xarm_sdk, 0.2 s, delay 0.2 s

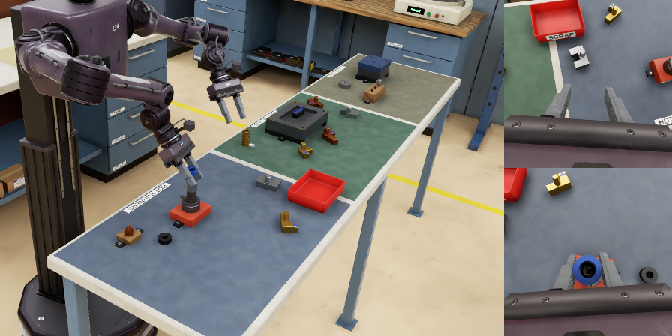R 482 -112 132, 61 0 -79, 1 -100 1, 34. L 475 197 198, 55 -28 -79, -45 -89 0, 50. Base. Camera 1049 -1357 964, -27 83 -50, 93 35 8
right.set_servo_cartesian([481.7, -112.3, 131.6, 179.6, -37.9, 1.1])
right.set_gripper_position(259)
left.set_servo_cartesian([475.4, 196.6, 197.6, 179.8, -37.9, -26.8])
left.set_gripper_position(387)
base.move(0.0, 0.0, 0.0)

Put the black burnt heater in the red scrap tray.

right.set_servo_cartesian([482.0, -129.5, 198.4, 179.7, -37.7, 1.1])
right.set_gripper_position(183)
left.set_servo_cartesian([469.4, 98.0, 193.5, 179.9, -38.1, -36.7])
base.move(0.0, 0.2, 0.0)
